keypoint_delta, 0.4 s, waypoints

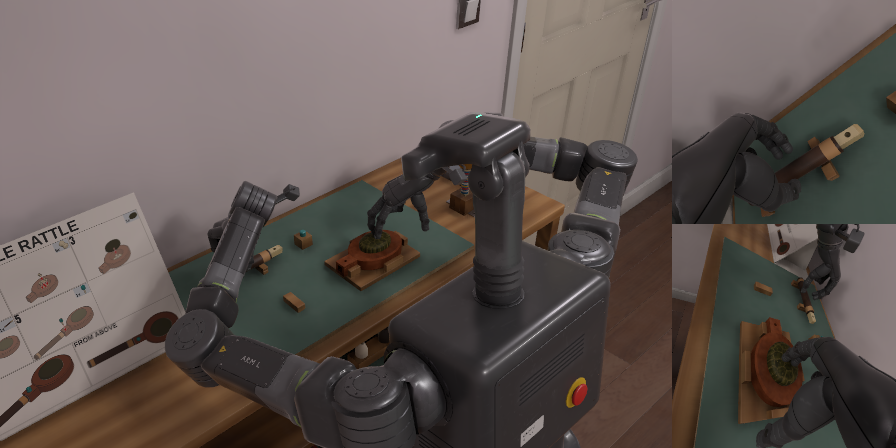R 112 864 1207, -1 100 -1, -99 -1 -17, 93, tips 15 -6 124, 23 100 125, 6 103 125, -10 40 66, -22 39 60. L -230 891 1151, 0 100 0, 64 0 -77, 34, tips 15 -23 124, 24 -71 125, 6 -72 125, -10 -40 66, -21 -39 60. Base. Camera 950, -2 57 82, 100 3 0

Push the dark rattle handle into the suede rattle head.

R499502500498499499507501500t500500500i500501500m500497501r500500500l500500500 L500519500491500508506500490t500494500i500508500m500506500r500500500l501500500 B500500500
